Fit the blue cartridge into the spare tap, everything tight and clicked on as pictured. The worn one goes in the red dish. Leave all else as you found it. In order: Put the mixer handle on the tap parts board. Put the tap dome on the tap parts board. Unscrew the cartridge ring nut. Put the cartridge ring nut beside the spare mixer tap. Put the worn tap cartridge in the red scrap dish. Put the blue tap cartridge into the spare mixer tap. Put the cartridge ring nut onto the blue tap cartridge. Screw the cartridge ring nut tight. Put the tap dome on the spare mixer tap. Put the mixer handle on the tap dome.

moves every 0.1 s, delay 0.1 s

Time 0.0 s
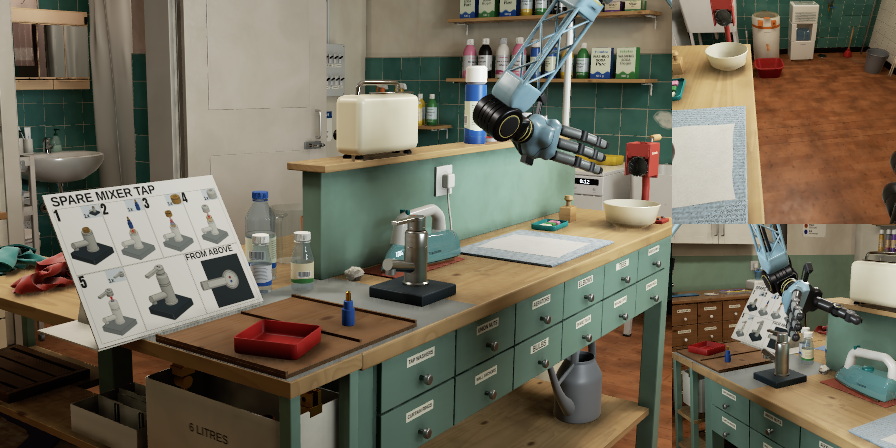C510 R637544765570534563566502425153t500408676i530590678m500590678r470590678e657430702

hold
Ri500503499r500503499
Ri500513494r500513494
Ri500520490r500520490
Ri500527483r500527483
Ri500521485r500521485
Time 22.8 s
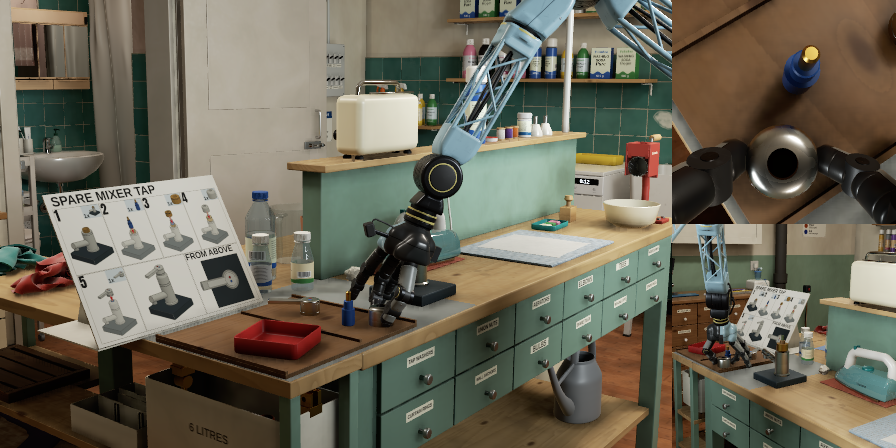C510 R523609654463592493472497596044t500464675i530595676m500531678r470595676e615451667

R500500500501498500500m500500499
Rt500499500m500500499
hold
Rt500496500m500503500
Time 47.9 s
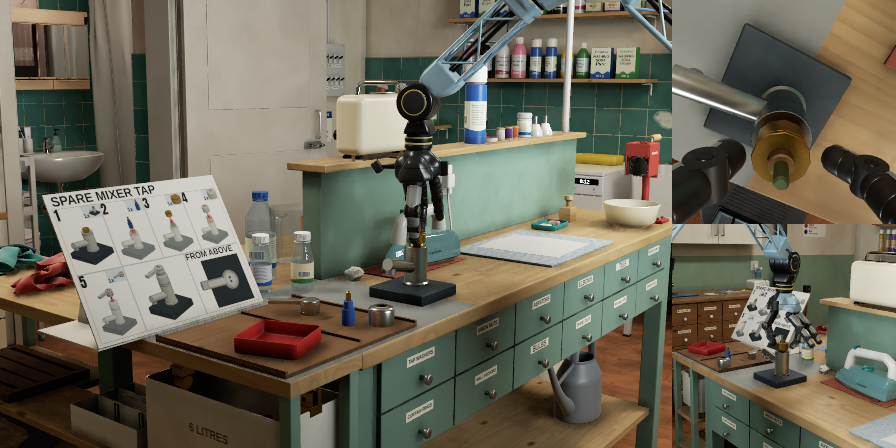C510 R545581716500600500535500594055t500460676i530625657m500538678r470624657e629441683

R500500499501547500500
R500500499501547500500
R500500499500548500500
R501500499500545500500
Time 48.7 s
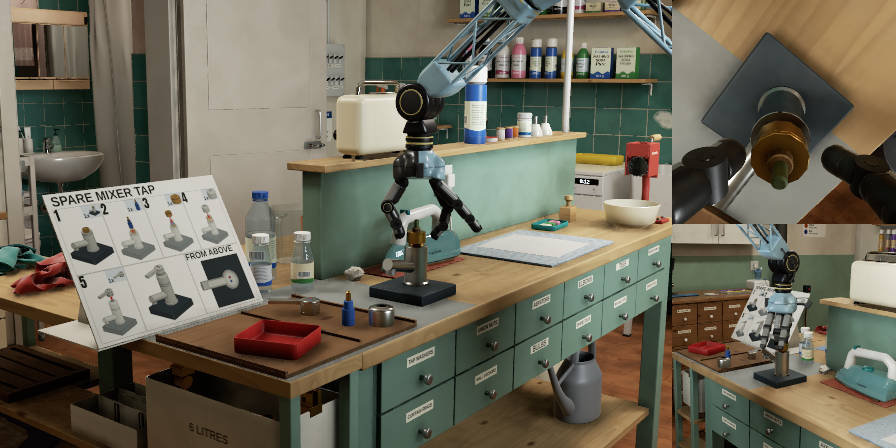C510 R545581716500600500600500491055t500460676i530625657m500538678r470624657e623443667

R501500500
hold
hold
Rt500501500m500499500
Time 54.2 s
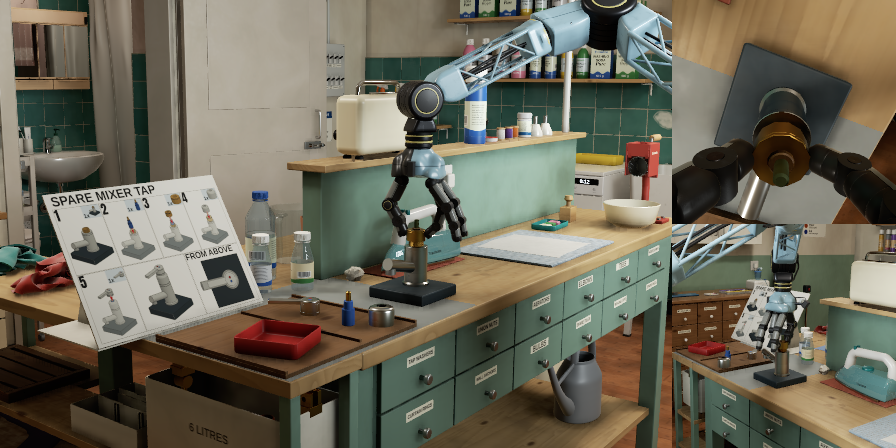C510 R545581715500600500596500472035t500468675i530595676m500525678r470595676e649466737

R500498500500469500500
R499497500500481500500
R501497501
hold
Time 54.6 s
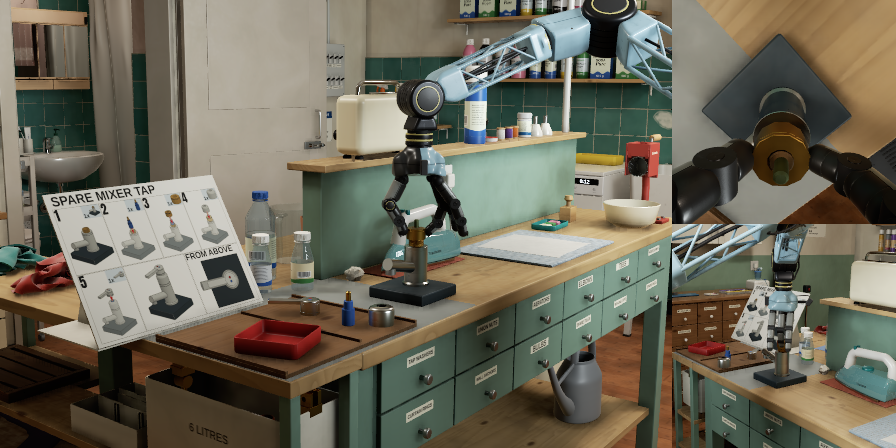C510 R545580716500600500599500511035t500468675i530595676m500525678r470595676e650470741

R500498499
hold
hold
R500498499
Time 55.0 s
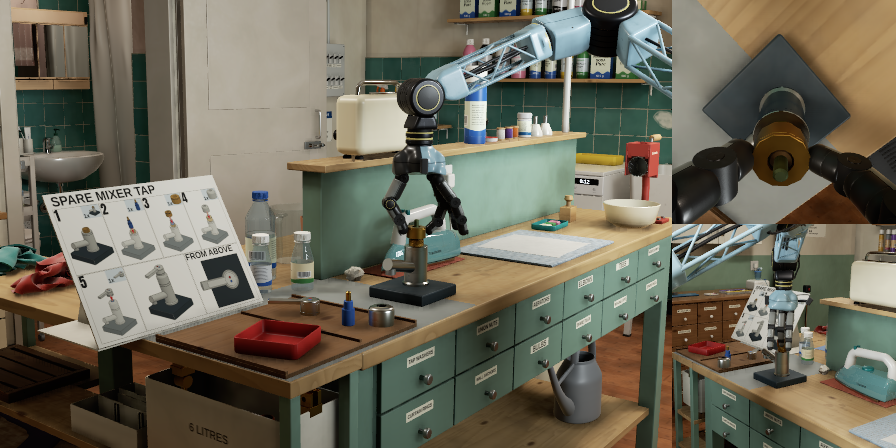C510 R545579716500600500599500510035t500468675i530595676m500525678r470595676e651470740

R500497499
R500494500
R500491500
R500487500e503497500
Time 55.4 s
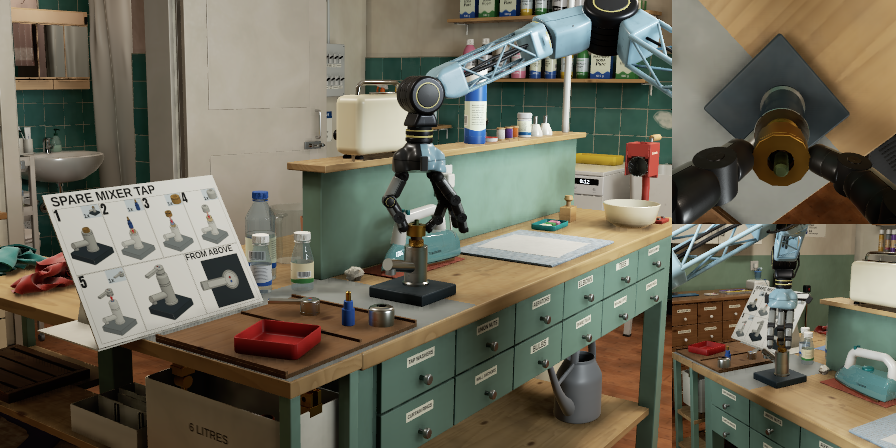C510 R545577716500600500599500510035t500468675i530595676m500525678r470595676e651469740

R501481500e504495500
R501470500
R499463497500502500500
R493475485500510500500
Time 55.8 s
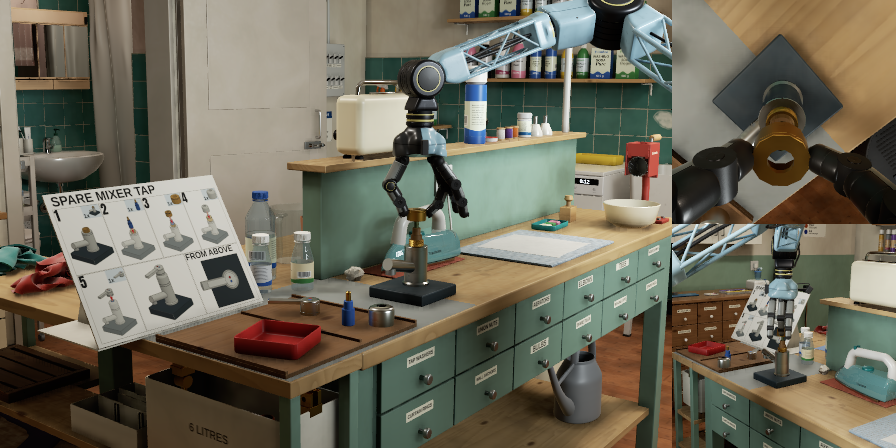C510 R545567715499600500600501510035t500468675i530595676m500525678r470595676e653466739

R487495472500518500500
R484516464500522499500
R484529463500523500500
R484534463500523500500e470510483
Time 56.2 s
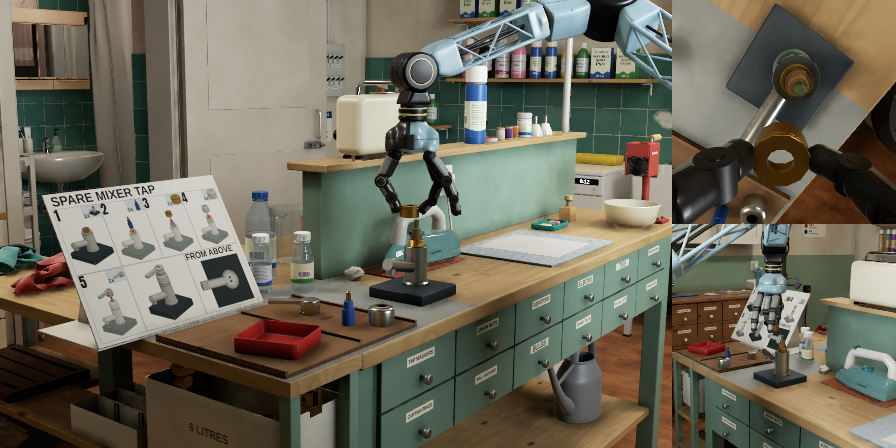C510 R539568703500600500598500483035t500468675i530595676m500525678r470595676e647462732

R485535463500523500500e470512483
R485536464500522501500
R486537467500520501500
R489542473500516501500
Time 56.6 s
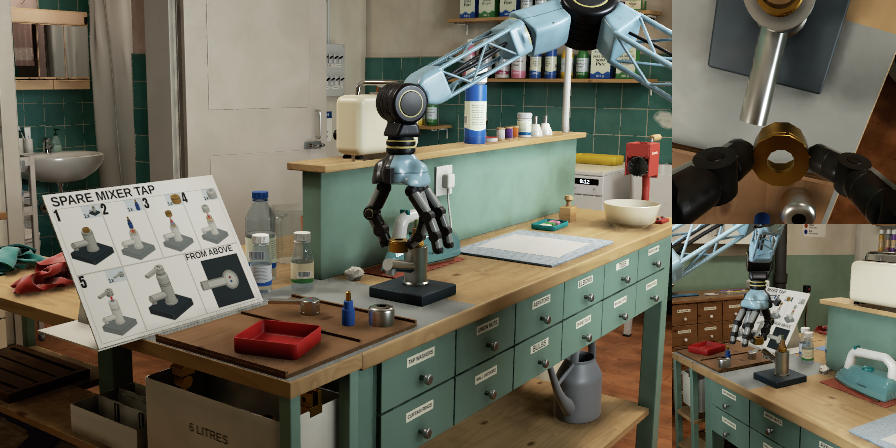C510 R533583688500600500587500450035t500468675i530595676m500525678r470595676e634466724

R491546480500512501500
R495544488500508501500
R498539495e486522500
R500530499
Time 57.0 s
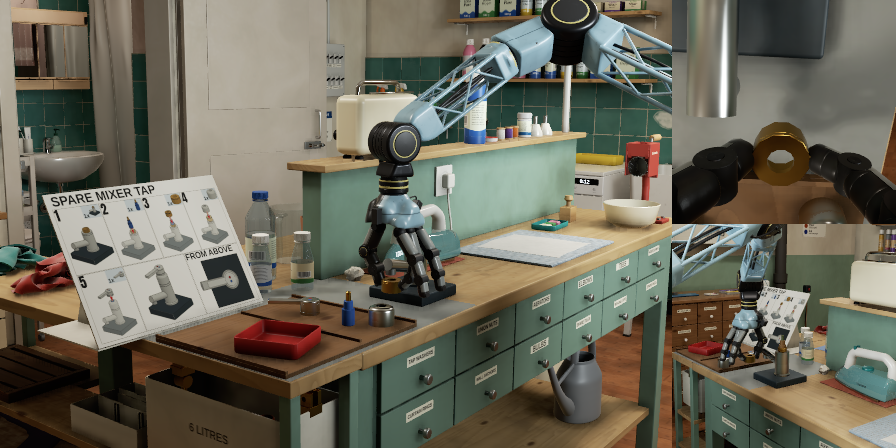C510 R529602680500600500577500437035t500468675i530595676m500525678r470595676e622474718

R500521501500500500500
R500512500
R500506500
R501503500
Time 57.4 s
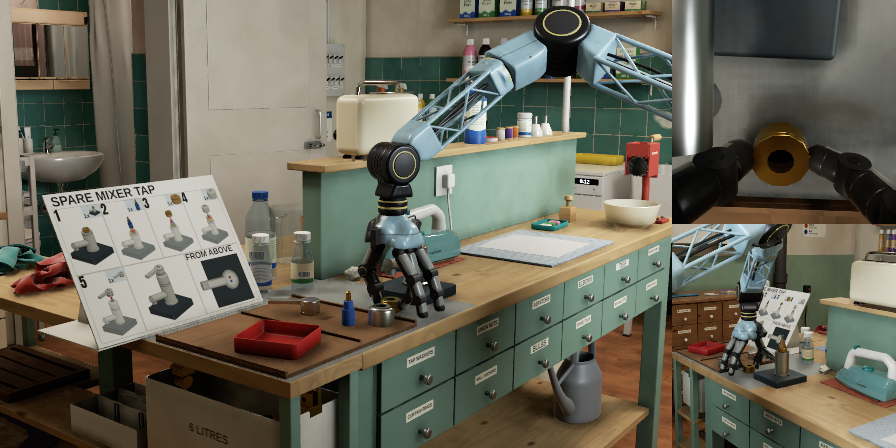C510 R529611680500600500577500437035t500468675i530595676m500525678r470595676e619480719

hold
R501501500
hold
hold
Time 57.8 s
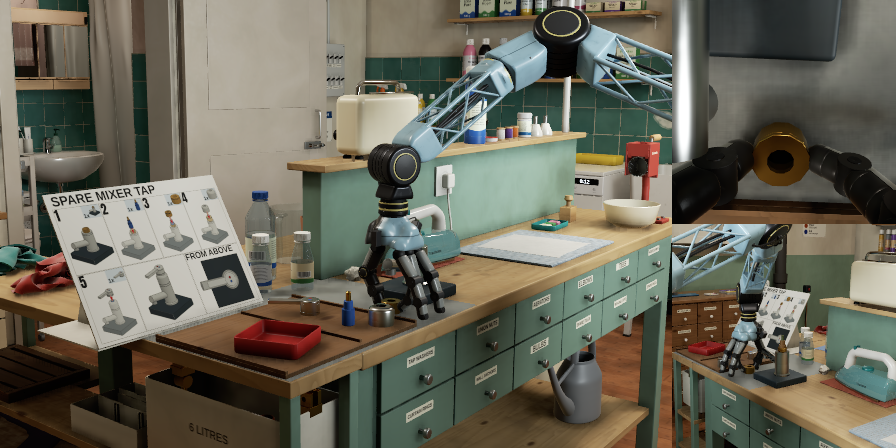C510 R529611680500600500577500437034t500468675i530595676m500525678r470595676e619481719

hold
R500501500500501500500t500510497m500483494
R500500500500502500500t500501500m500499500
R500500500500503500500t500499500m500501500
R500499500500503500500
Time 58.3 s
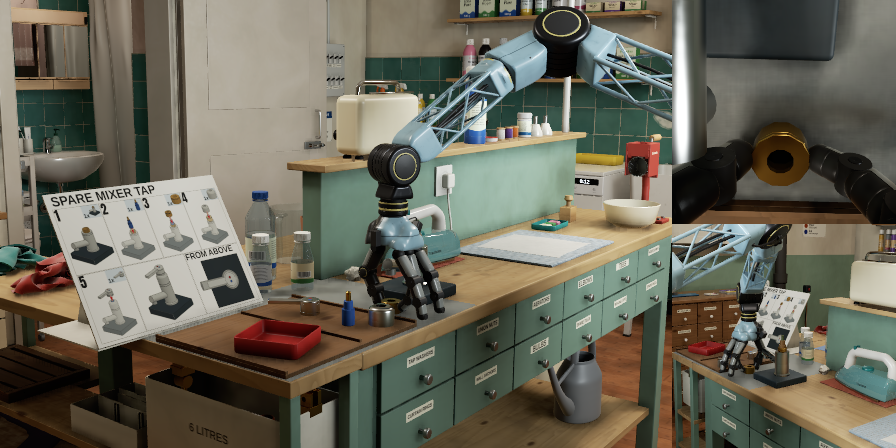C510 R529611680500600500576500435037t500466676i530595676m500527678r470595676e619481719

Rt500499500
Ri500502499m500501500r500502499
Rt500495500i500504498m500505500r500504498
Rt500491500i500516492m500512500r500515492
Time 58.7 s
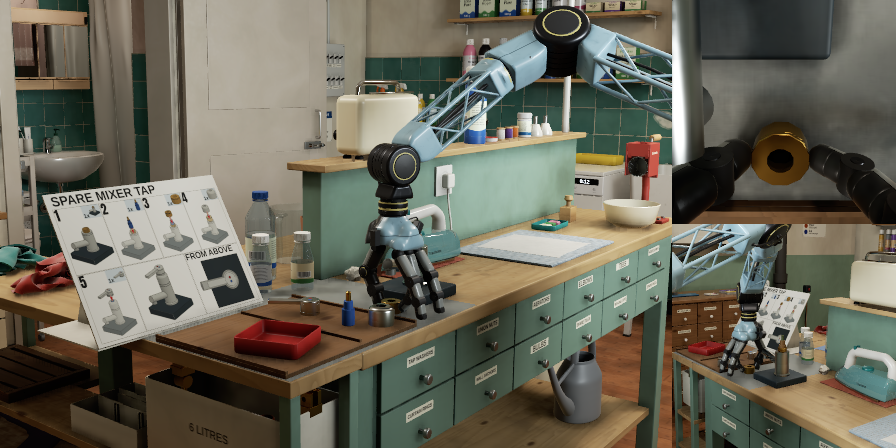C510 R529611680500600500575500433040t500465676i530596675m500528678r470596675e619480718

Rt500490500i500520489m500513500r500517491
Rt500494500i500516490m500508500r500520487
Rt500498500i500514490r500515489
R500498500t500502500i500511491m500497500r500512491
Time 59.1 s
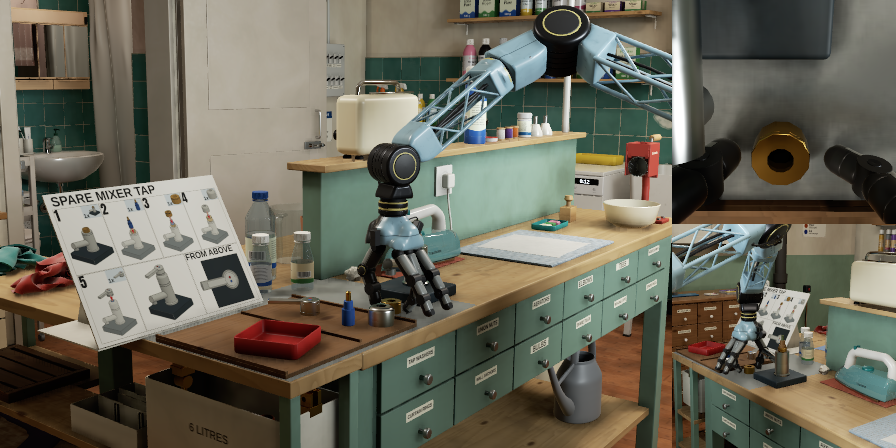C510 R529611680500600500575500434061t500456676i530615665m500540678r470616664e619480718

R500489500t500506500m500495500
R501477501500502501500t500509500m500495500
R503463504500513502500t500505500m500495500
R504455507501525502500t500505500m500495500
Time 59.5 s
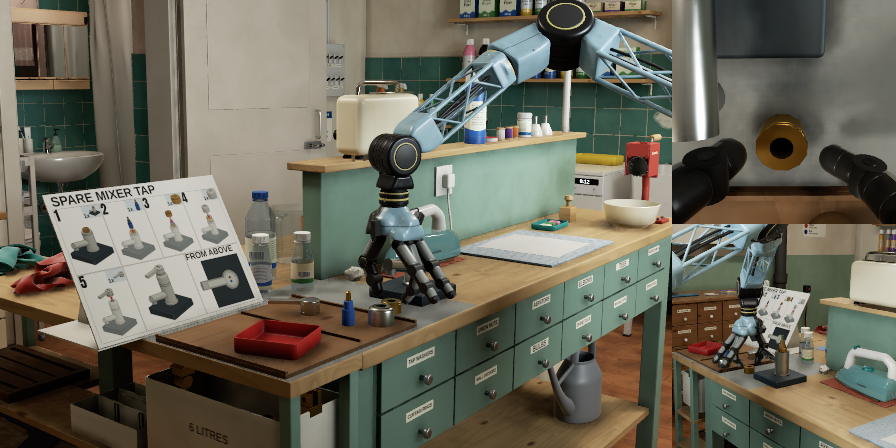C510 R529605680499600500572501431051t500462676i530622660m500536678r470625657e621477718

R505458510501536503500t500501500m500498500e518464490
R506468511500542504500t500507499i500502498m500491498r500498502
R506476514500545504500t500502500i500503497m500498500r500499500
R507480515500546504500t500503500i500503497m500493499
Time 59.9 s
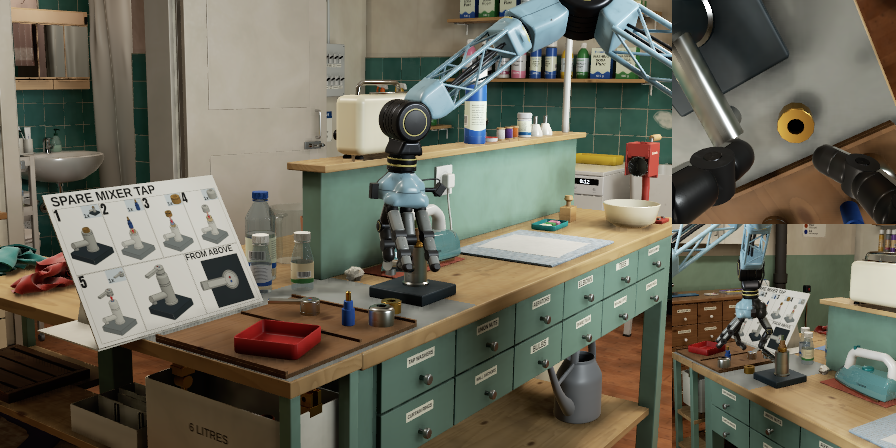C510 R531588685495600503524504403039t500467675i530621660m500529677r470624657e629461714

R506483513499546505500t500500501i500505496m500502501r500501499
R506485513498545506500r500503497
R506487513498545506500r500503497
R507487513497546507500i500501499r500505496
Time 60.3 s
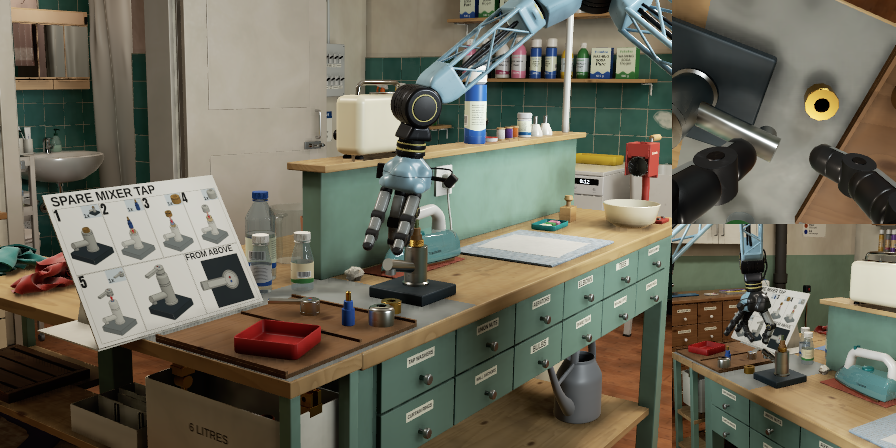C510 R534581691490599506456501410039t500468676i530624657m500529678r470621660e634449705

R507487513496547507500r500503497
R507486514496547508500e511481481
R507487513495547508500r500505496
R506487513494547508500r500503497
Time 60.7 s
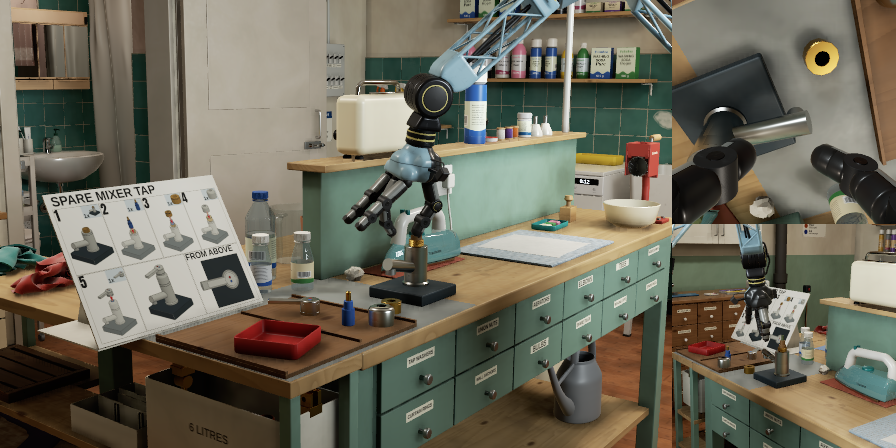C510 R537576697484598510409489461040t500467676i530625657m500530678r470620661e639439696

R506487513494546509500
R507487514494546509500r500505496
R507487514493547510500r500503497
R507487514492547510500
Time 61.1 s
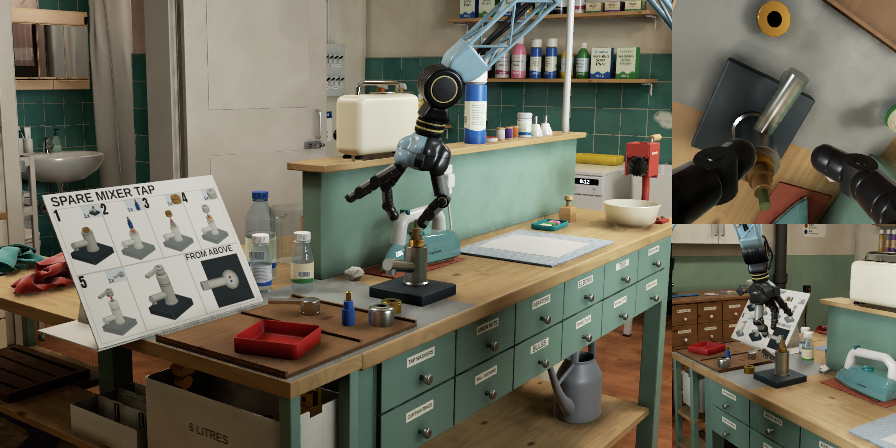C510 R539570703479597513408476531040t500468676i530625657m500530678r470621661e643432686

R506486514491547511500r500505496
R507486514490548512500r500503497
R507487514490548512500
R507489514489547512500r500505496
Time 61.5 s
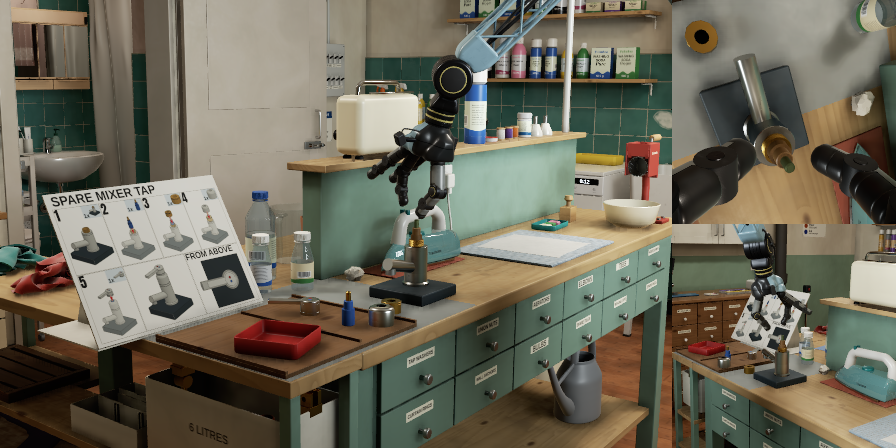C510 R542564709474595516458473587040t500468676i530625657m500530678r470620661e647426677

R506493513489546512500r500505496
R506500513490542512500
R505507510491535510500r500503497
R503514507494522507500
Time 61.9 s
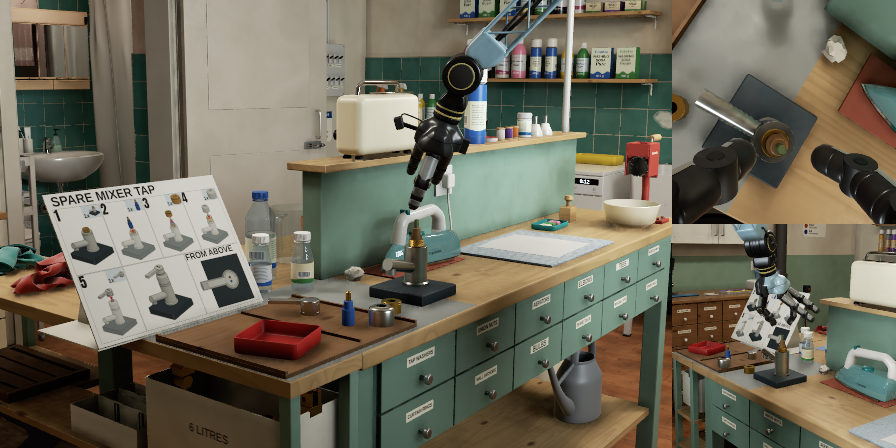C510 R545562715469593520525487596040t500468676i530625657m500530678r470624658e649424669

R501516503498509503500
R501511501500502501500
hold
R501500500500500500500
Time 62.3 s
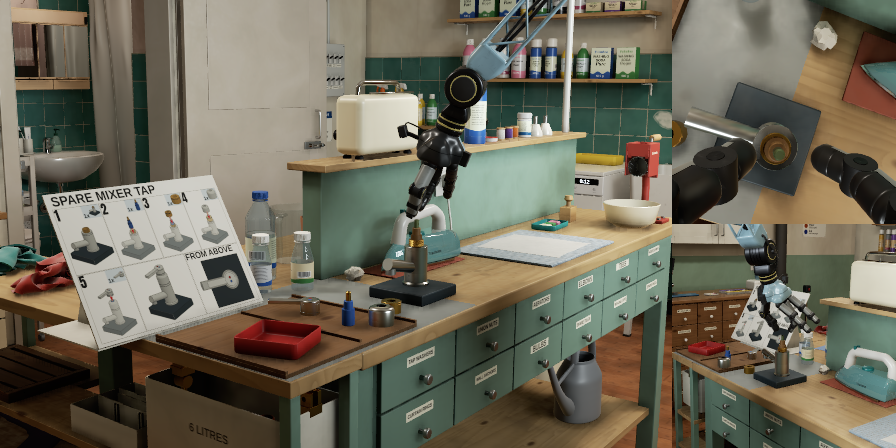C510 R545568716467592521539493592040t500468676i530625657m500530678r470625657e646425668

hold
R500501500t500503500m500498500
R500507500t500503499m500496499
R500514500t500509497i500496503m500486496r500495504
R500521500t500502500i500499500m500498500r500500501
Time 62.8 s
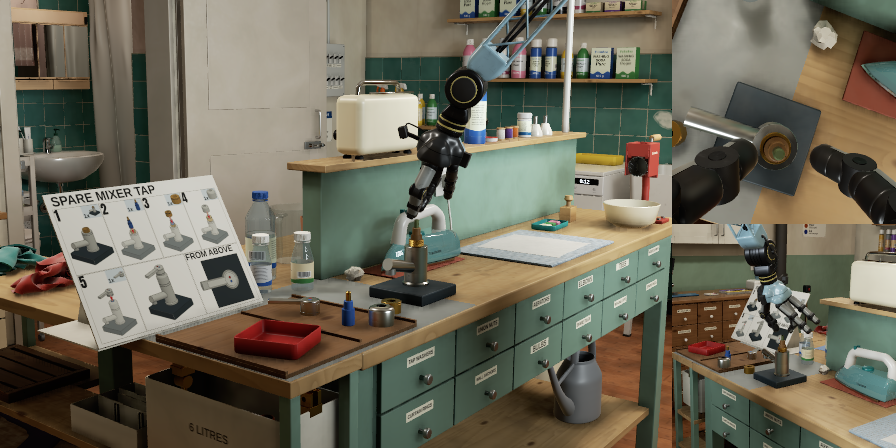C510 R545569716468592521539493592036t500469676i530625657m500529678r470625657e645426668

R500523500t500507499i500498502m500492498r500498502
R500519500t500498501i500503498m500505502r500502498
R500514499
R501507499
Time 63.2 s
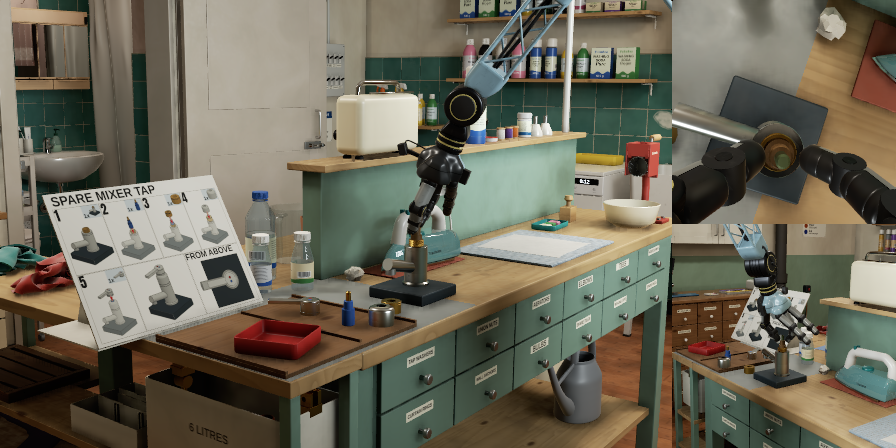C510 R545578716468592521539493592024t500474675i530624658m500521676r470623658e639429669

hold
hold
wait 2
Rt500503500m500497500
Rt500504500m500495500
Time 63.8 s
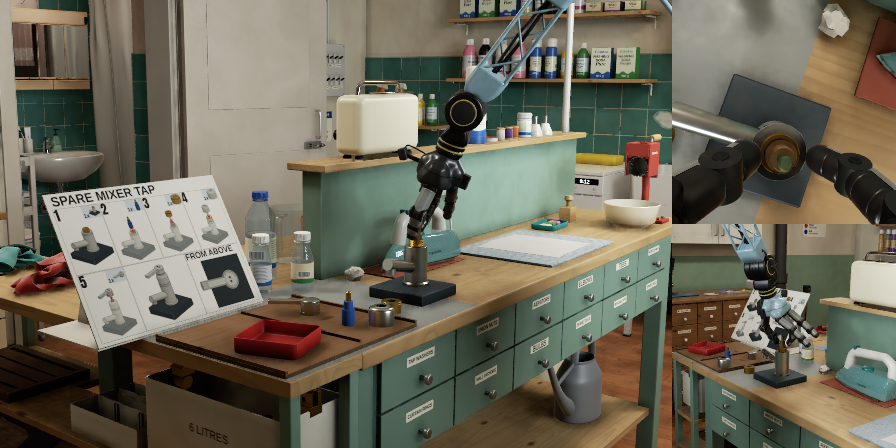C510 R545579716468592521539493592031t500472676i530625657m500526678r470624657e638430669

Rt500504500m500495500
Rt500504500m500495500
Rt500504500m500495500
Rt500504500m500495500
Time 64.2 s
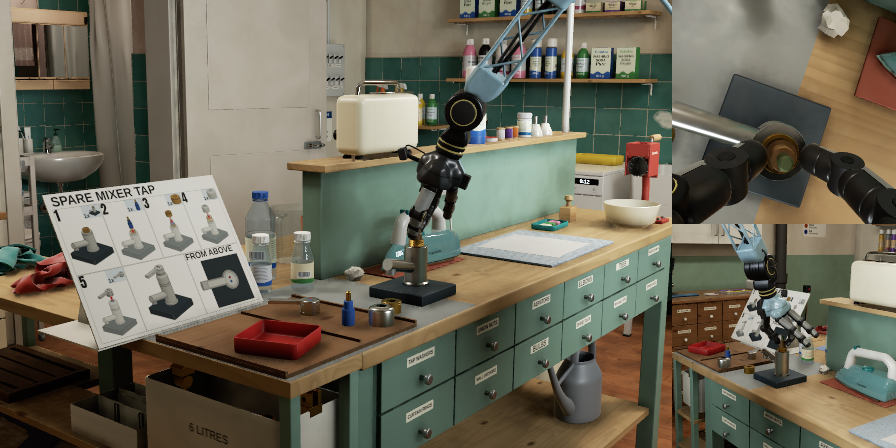C510 R545579716468592521539493592021t500476675i530625657m500520678r470624657e638430669

Rt500504500m500495500
Rt500504500m500495500
Rt500502499m500495498r500500501
Rt500507497i500496503m500487494r500496503
Rt500512495i500492507m500480490r500493506
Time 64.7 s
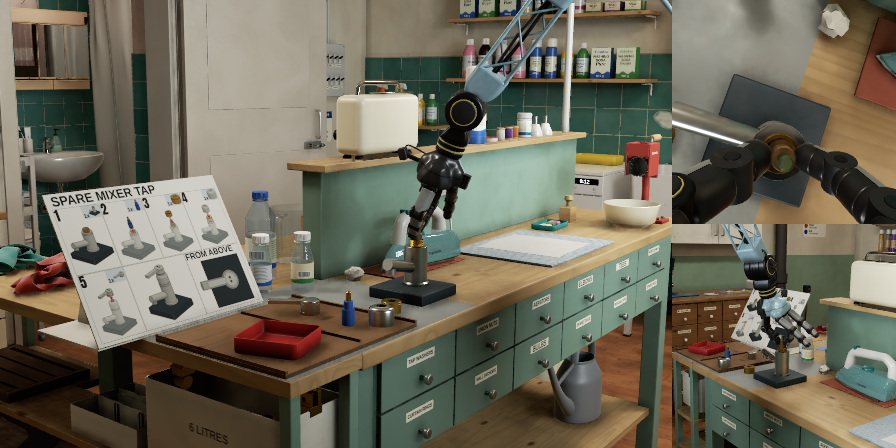C510 R545579716468592521539493592015t500479676i530625657m500517679r470625657e639430669

Rt500513495i500493506m500480491r500493506
Rt500514495i500492506m500480491r500492506
Ri500492506r500492506
Ri500492506r500492505
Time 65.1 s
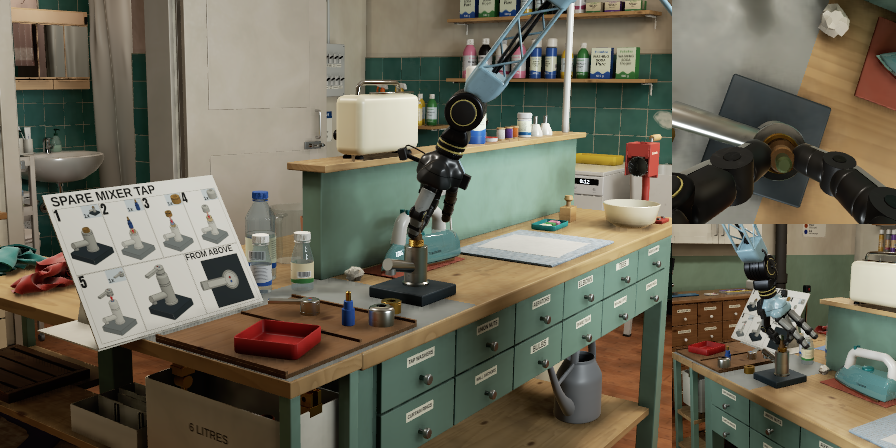C510 R545579716468592521539493592012t500480675i530616664m500515677r470617663e638430669

Ri500492505r500492505
Ri500494504r500492505
R500495500r500492505e504498504
R500488500i500496502r500492505e508495503
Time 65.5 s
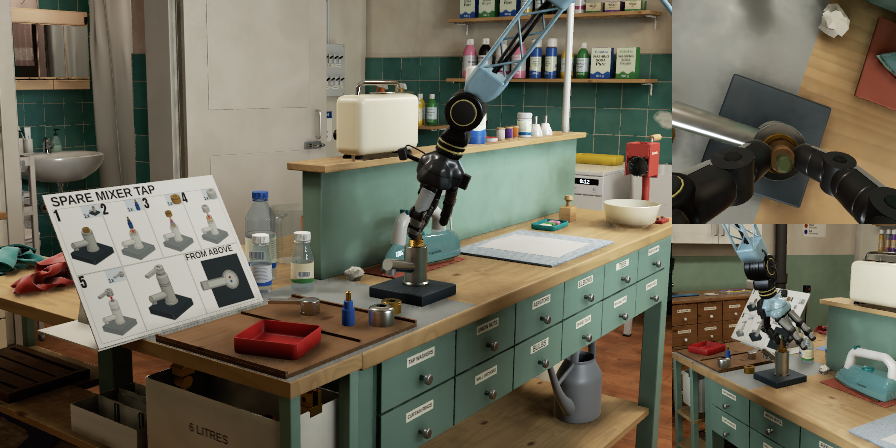C510 R545579716468592521539493592012t500480675i530606671m500515677r470607670e638430669

R499476499i500497501r500491504
R497465495500499500500
R490466485500498500500i500496502r500495502
R480479471500496499500i500494503
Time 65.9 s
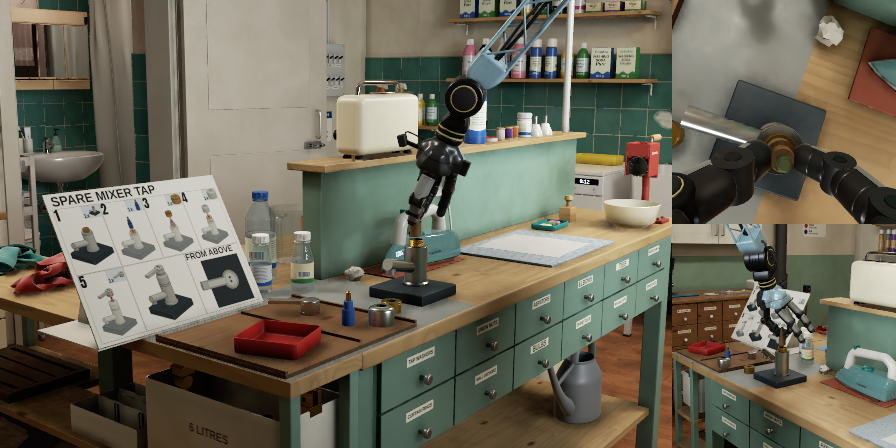C510 R545572716467592521539493592012t500480675i530603673m500515677r470597675e644426669

R472495460500494499500
R470505457500493499500
R471508457499493500500i500497501
R471508456499493500500
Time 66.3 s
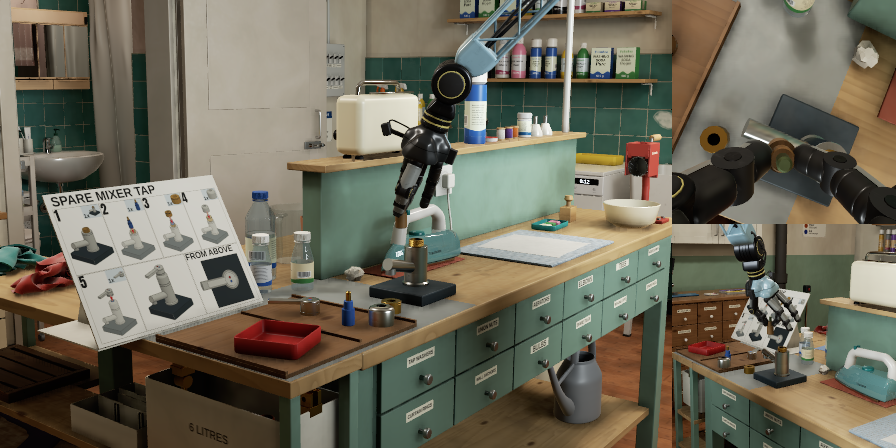C510 R534566700467593518531492595012t500480675i530597675m500515677r470594676e641427662

R471509456500494500500
R470509456500494500500
R471508456500493500500e481514489
R471508457500493501500
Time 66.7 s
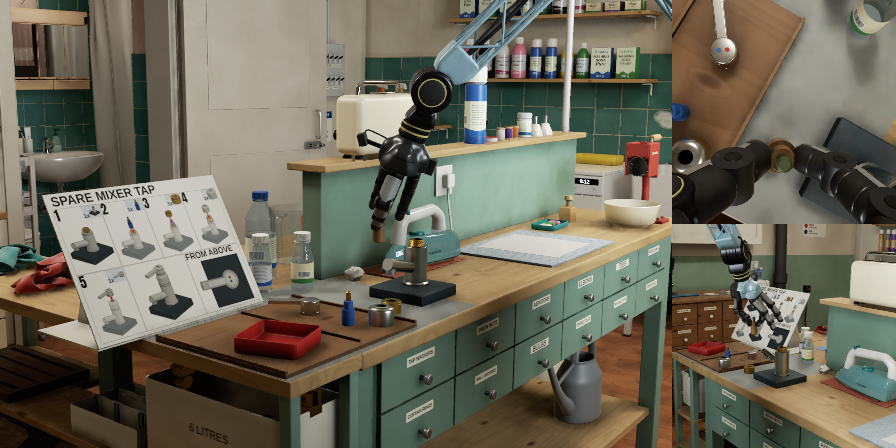C510 R521570681466593515521493597012t500480675i530595676m500515677r470594676e633432656

R471508457500493501500
R471509456499493501500
R470508457499494501500
R470508457500494501500
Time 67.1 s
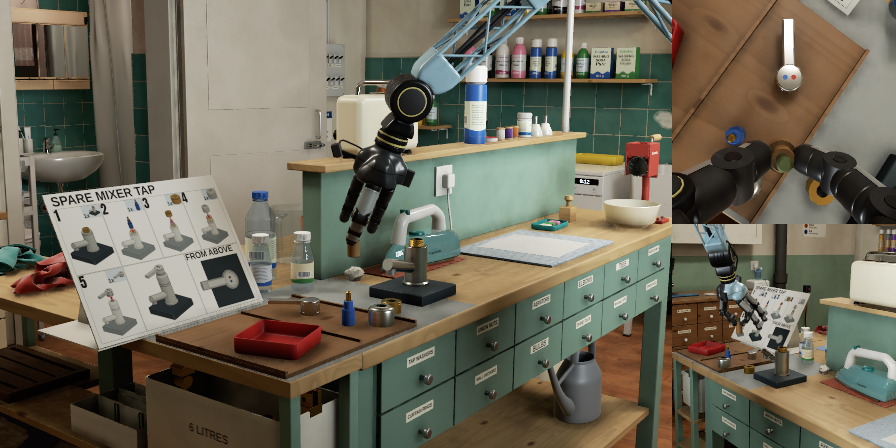C510 R508573662465593511511493599012t500480675i530595676m500515677r470594676e625439650

R471508456500493501500
R471509456500493501500
R471508457500493501500
R471508456500493501500e481525488
